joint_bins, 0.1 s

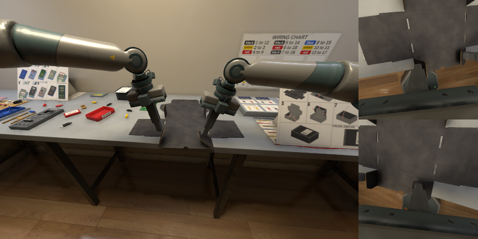R joints 115 39 -97 110 115 -76 72, 545 -106 46, 1 27 -96, -4 -96 -27, 0. L joints 130 30 -116 104 -52 69 -121, 552 85 68, -1 -21 -98, -4 -98 21, 0. Torso joints 467. Base. Head 0 32. Camera 145 0 364, 85 0 -53, 0 -100 0

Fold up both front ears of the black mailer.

130 134 127 127 128 121 122 0 130 125 121 120 129 131 143 0 128 128 128 128 128 128
